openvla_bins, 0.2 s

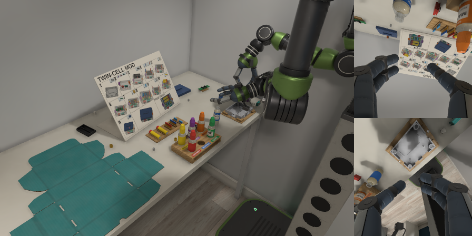R 325 -158 1206, 2 89 46, 99 -9 12, 26, tips 0 -22 146, 12 20 146, -12 21 147. L 179 -97 1117, -71 3 71, -59 52 -61, 50, tips 0 34 146, 12 -33 147, -12 -33 147. Base. Camera 1545, 3 -82 -57

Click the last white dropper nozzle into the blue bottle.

151 137 159 125 171 155 52 128 128 128 128 128 128 128 128 128 142 142 145 123 120 131 101 128 128 128 128 128 128 128 128 128 128 128 128
